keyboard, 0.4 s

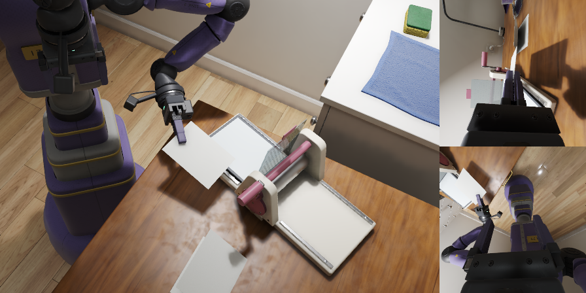R -190 548 505, 0 100 0, -96 0 -29, 68. L -33 826 600, 27 21 -94, -20 97 16, 0. Camera 932, 5 82 58, 100 -6 0

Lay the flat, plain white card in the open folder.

L> d68 w56 i3 e7 j5
